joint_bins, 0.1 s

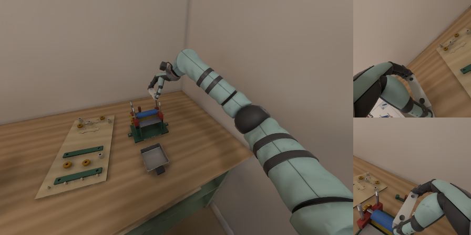R joints 88 38 -39 64 102 -82 57, 674 -52 219, -13 49 -87, 97 25 0, 72, tips 13 -2 105, 20 84 106, 6 82 105. L joints 59 125 -39 123 107 -68 73, 440 436 237, 8 3 -100, -94 -34 -9, 71, tips 13 3 105, 20 -81 105, 5 -81 105. Torso joints 203. Base. Camera 175 -21 475, 75 -22 -63, -24 -97 4

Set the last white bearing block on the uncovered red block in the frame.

128 128 128 129 128 128 129 181 128 128 128 128 128 128 128 128 128 128 129 128 128 128 129 128 178 128 128 128 128 128 128 128 128 128 128 128 128 127
